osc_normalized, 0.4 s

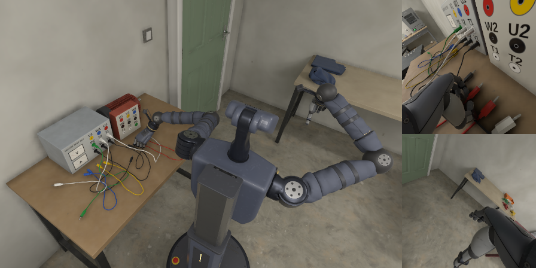R 505 -186 397, 0 0 -100, 100 0 0, 96, tips 15 -12 123, 21 106 124, 4 106 125, -13 107 122, -28 104 102. L 208 640 -4, 5 19 -98, 97 -25 0, 8, tips 18 -31 107, 18 -64 108, 6 -44 74, -10 -40 66, -21 -39 59. Base. Camera -583 -149 1107, 66 32 -68, 49 -87 7

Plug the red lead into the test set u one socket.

[0.000, 0.000, 0.000, 0.000, 0.000, 0.000, -1.00, 0.000, 0.000, 0.000, 0.000, 0.000, 0.000, 0.000, 0.000, 0.000, 0.000, 0.000, 0.000, 0.000, 0.000, 0.000, 0.001, -0.002, -0.006, 0.000, 0.000, 0.000, 1.00, 0.000, -0.029, -0.002, 0.003, 0.046, 0.000, 0.000, 0.000, 0.000, 0.000, 0.000, 0.000, 0.000, 0.000, 0.000, 0.000, 0.000, 0.000]
